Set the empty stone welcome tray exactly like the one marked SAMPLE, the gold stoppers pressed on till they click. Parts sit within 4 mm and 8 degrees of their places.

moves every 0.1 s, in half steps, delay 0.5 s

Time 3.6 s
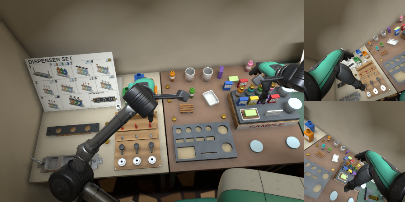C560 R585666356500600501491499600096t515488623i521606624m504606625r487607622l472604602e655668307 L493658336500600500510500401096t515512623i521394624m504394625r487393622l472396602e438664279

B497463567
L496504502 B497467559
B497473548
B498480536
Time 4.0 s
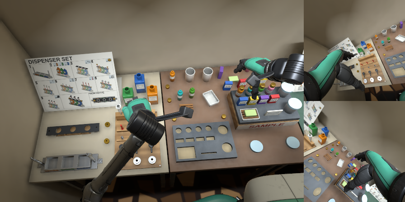C560 R576665360500600501468499595096t515488623i521606624m504606625r487607622l472604602e654668328 L490657319500600500533500406096t515512623i521394624m504394625r487393622l472396602e450664251

B498487523
hold
hold
hold
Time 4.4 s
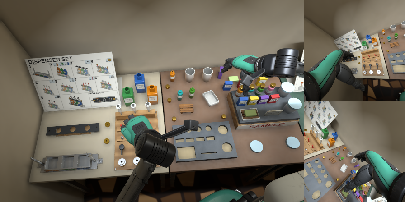C560 R567666362500600500451499587096t515488623i521606624m504606625r487607622l472604602e650668345 L491657306500600500549500413096t515512623i521394624m504394625r487393622l472396602e464664230

hold
hold
hold
hold
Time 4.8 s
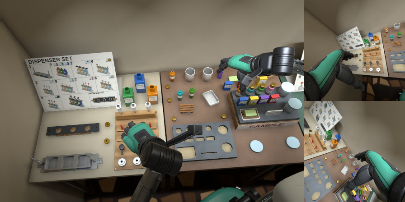C560 R565666362499600500446499584096t515488623i521606624m504606625r487607622l472604602e647668352 L491657302500600500554500416096t515512623i521394624m504394625r487393622l472396602e471664223

Ri501500500r500492501l500499501
Ri502500500m501500500r500462496l502480507
Rm502500500r502437471l505448498
Ri502500500m502500500r502446450l507437471
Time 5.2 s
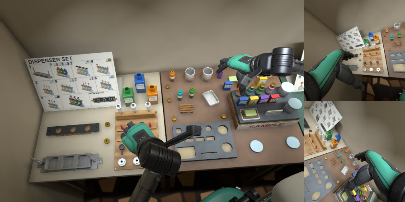C560 R565666362500600500446499584096t515488623i521606624m504606625r487607622l472604602e647668351 L491657302500600500554500416096t515512623i521394624m504394625r487393622l472396602e471664224

Rr502473451l505458452
Rr501495472l502487461
Rl500500482
hold
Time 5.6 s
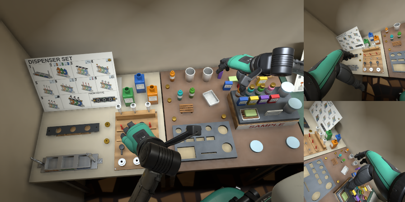C560 R564666362500600500447499585096t515488623i522605624m504606625r487581621l473592607e647668351 L491658302500600500554500416096t515512623i521394624m504394625r487393622l472396602e471664224

R503506503t500505501i500492501m500494500r500500499l501500498
R509512508500502500500t500511501i500486501m500489500e513496498
R518524522500506500500t500511501i500486500m500488500e532492494
R532536537500510500500t500513500i500489500m500488500e546498490
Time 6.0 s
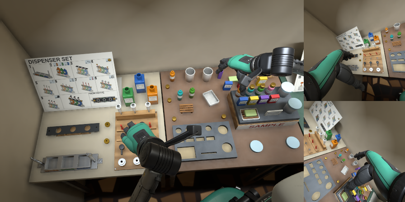C560 R565666362500600500447499585096t515488623i524605624m506606625r490540568l478539563e647668351 L491657302500600500554500416096t515512623i521394624m504394625r487393622l472396602e471664224

R544552550500512500500t500512500i500488500m500488500
R553566561500516500500t500513500i500487500m500488500
R557572568500518500500t500513500i500488500m500488500
R559574569500518500500t500511500i500490500m500488500
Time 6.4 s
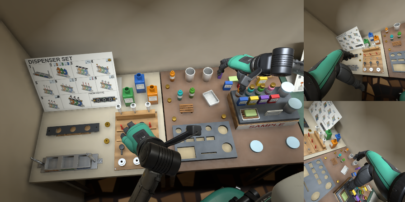C560 R565667363500600500447499585086t515495624i524594626m506598625r490540566l479539560e648668351 L491658302500600500554500416096t515512623i521394624m504394625r487393622l472396602e471664224

R557576568500518500500t500510500i500495500m500489500
R557578568500518500500t500502500i500496500m500495500
R557578568500518500500t500502500m500497500
R557580568503518500500t500499500i500499500
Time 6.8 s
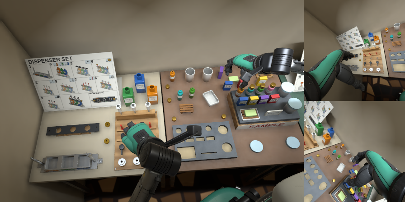C560 R574677374500600500456500590056t515510624i524579625m506583625r490540566l479539560e659671349 L491657302500600500554500416096t515512623i521394624m504394625r487393622l472396602e471664223

R556580566503518500500t500507499i499497499m500496499r500501499l500500499
R554582565500518500500t500502500i499500500m500499500r500501500l500500499
R553584564500516500500t500505500i500498500m500498500
R552586562500516500500t500499500i501501500m500501500l500500501
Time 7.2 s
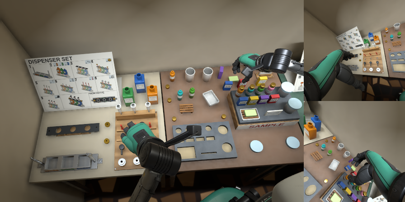C560 R586693388500600500467500594037t515520624i524571625m506572625r490540566l479539560e671676344 L491657302500600500554500416096t515512623i521394624m504394625r487393622l472396602e471664223

R550588561503516500500
R547592556503514500500t500499500
R541590547501512501500
R530582535500510500500
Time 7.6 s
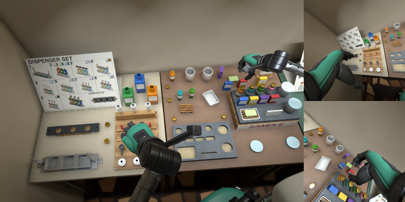C560 R598709401500600500479500598032t515523624i523570625m506570625r490540566l479539559e678679340 L491657302500600500554500416096t515512623i521394624m504394625r487393622l472396602e471664223

R518568522
R506548508
R502528504501502501500
R499516499
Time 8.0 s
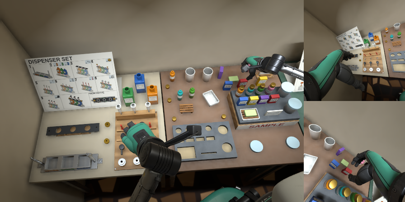C560 R608726413500600500489500599032t515523624i524570625m506570625r490541566l479539560e680682338 L491657302500600500554500416096t515512623i521394624m504394625r487393622l472396602e471664223

R500508500
R500504500
R500504500
hold
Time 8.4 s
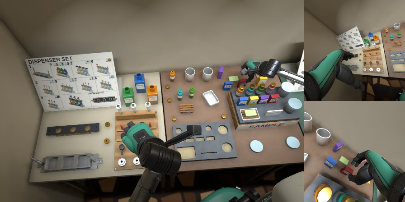C560 R611738417500600500492500600032t515523624i524570625m506571625r490541566l479539560e679685338 L491657302500600500554500416096t515512623i521394624m504394625r487393622l472396602e471664223

hold
hold
hold
hold
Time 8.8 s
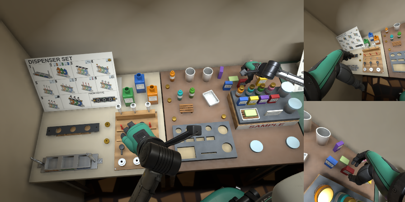C560 R611740417500600500493500600032t515523624i524570625m506571625r490541566l479539560e679686337 L491657302500600500554500416096t515512623i521394624m504394625r487393622l472396602e471664223

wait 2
R501522501
R502540504501498499500
R502546504
R500538500
R500526500
R501518499
R500510500
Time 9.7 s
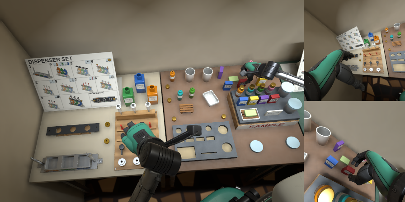C560 R611742417500600500493500600032t515523624i524570625m506571625r490541566l479539560e679686337 L491657302500600500554500416096t515512623i521394624m504394625r487393622l472396602e471664224

hold
hold
hold
R500500500t500505500i500496500m500495500
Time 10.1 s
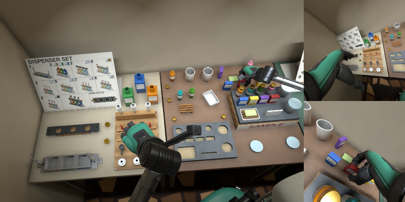C560 R611749418501600501492499600032t515523624i524570625m506571625r490541566l479539560e678688338 L491657302500600500554500416096t515512623i521394624m504394625r487393622l472396602e471664224

Rt500511500i500490500m500490500
Rt500503500i499500500m500499500r500500499l500500499
Rt500507498i499498499m500497499r500500498l500500498
Rt500502500i500497500m500497500r500499500l501500500
Ri500497501m500496501
Ri500498501m500496501r500500501
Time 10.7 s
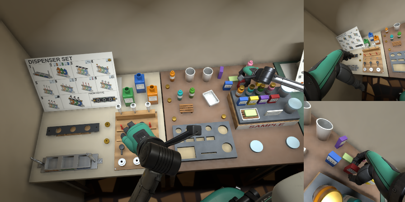C560 R611749418501600501492499600031t515524624i524570625m506570625r490541566l479539560e678689338 L491657302500600500554500416096t515512623i521394624m504394625r487393622l472396602e471664223

Ri500501500m500500499
Rt500506498i500498499m500498498r500501498l500500499
Rt501511496i499496498m500496497r500500497l500500497
Rt501511496i499495498m500495498
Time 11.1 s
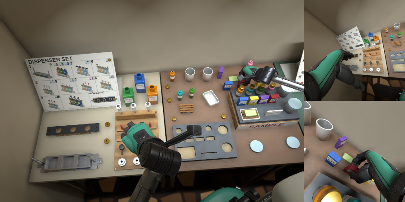C560 R611749418500600501492499600017t515532623i523565625m506564625r490540565l478539559e678689338 L491657302500600500554500416096t515512623i521394624m504394625r487393622l472396602e471664223

Rt501510497i499494498m500494498r500500497l501500497
Rr500500497l501501497
hold
Rr500500497l500500498
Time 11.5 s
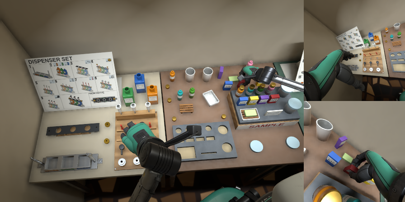C560 R611749418500600501492499600016t515532624i524563625m506562625r490540566l479539560e678689338 L491657302500600500554500416096t515512623i521394624m504394625r487393622l472396602e471664223

Rl500500498
R500496500
R500488500r500501497l500501498e503486503
R500468500
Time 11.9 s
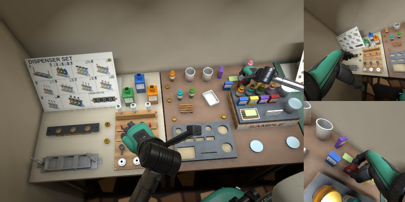C560 R611749418501600501492499600014t515534623i523563625m506562625r490540562l479539556e678689338 L491657302500600500554500416096t515512623i521394624m504394625r487393622l472396602e471664224

R500448500
R500424497
R497408495i500495499r499501499l500501499
R494396489
R485394478497500500500
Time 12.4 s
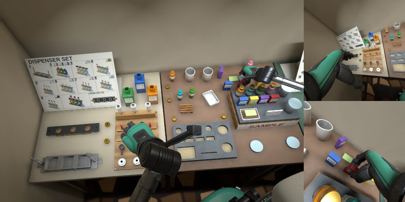C560 R611748418500600501492499600014t515533623i523562625m506562625r490540559l479540553e678688338 L491657302500600500554500416096t515512623i521394624m504394625r487393622l472396602e471664224

R474402463r500502499
R463414448496500502500
R454432432493500502500
R446450419493500502500e484488512
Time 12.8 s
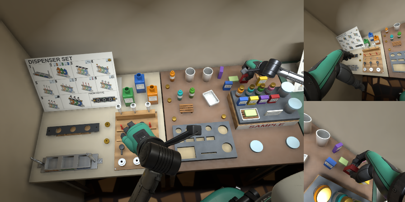C560 R611734418500600501492499600014t515533623i524562625m506562625r490541557l479541552e679684338 L491657302500600500554500416096t515512623i521394624m504394625r487393622l472396602e471664224

R440472411493500502500e480492514
R436488407493500502500e475498515
R434506406493500502500
R436516407493502502500
